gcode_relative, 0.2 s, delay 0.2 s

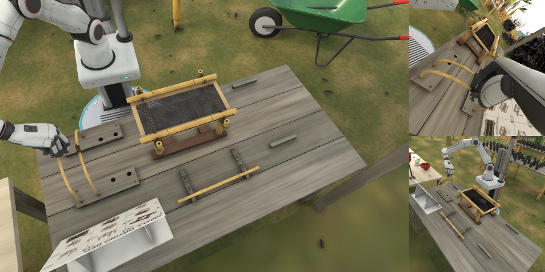R 558 -222 211, 21 2 -98, -11 99 0, 10, tips 21 49 176, 33 81 178, 9 81 178, -14 57 87, -30 57 78. Base. Camera 1160 146 1189, -45 20 -87, 31 95 6

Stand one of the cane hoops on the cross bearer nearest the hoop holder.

G91 G1 X-3.4 Y13.2 Z41.2 A0.0 B0.0 C0.0 S0.0
M100 (ring) 0.1 0.6 -3.1
M100 (little) -0.5 0.9 -2.4
